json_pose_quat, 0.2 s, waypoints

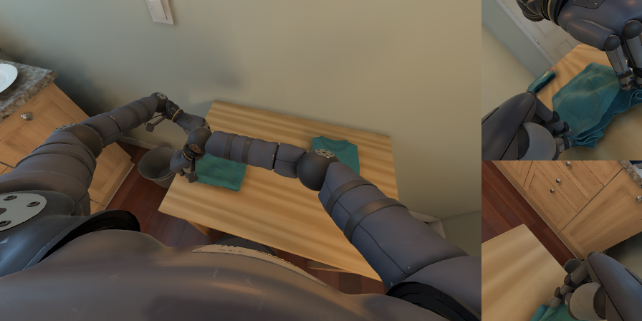R 348 265 818, 2 -11 -99, -19 97 -11, 0, tips 9 56 119, 20 39 121, 1 58 129, -13 47 122, -28 49 109. L 502 257 817, -7 -38 -92, 18 90 -39, 0, tips 15 -41 124, 22 -51 126, 3 -46 124, -13 -47 122, -28 -49 109. Camera 115 15 1431, 48 11 -87, 22 -98 0
{"right": {"position": [0.348, 0.265, 0.818], "rotation": [0.006, -0.098, 0.994, -0.054], "gripper": 0.000, "thumb": [0.009, 0.056, 0.119], "index": [0.020, 0.039, 0.121], "middle": [0.001, 0.058, 0.129], "ring": [-0.013, 0.047, 0.122], "little": [-0.028, 0.049, 0.109]}, "left": {"position": [0.502, 0.257, 0.817], "rotation": [0.017, -0.097, -0.975, 0.199], "gripper": 0.000, "thumb": [0.015, -0.041, 0.124], "index": [0.022, -0.051, 0.126], "middle": [0.003, -0.046, 0.124], "ring": [-0.013, -0.047, 0.122], "little": [-0.028, -0.049, 0.109]}}

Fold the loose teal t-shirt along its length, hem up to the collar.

{"right": {"position": [0.348, 0.270, 0.823], "rotation": [0.002, -0.090, 0.996, -0.029], "thumb": [0.020, 0.081, 0.102], "index": [0.018, 0.026, 0.114], "middle": [0.005, 0.037, 0.118], "little": [-0.027, 0.049, 0.109]}, "left": {"position": [0.503, 0.262, 0.822], "rotation": [0.019, -0.089, -0.970, 0.224], "thumb": [0.021, -0.081, 0.100], "index": [0.018, -0.025, 0.112], "middle": [0.005, -0.036, 0.118], "ring": [-0.013, -0.048, 0.122], "little": [-0.028, -0.050, 0.109]}}
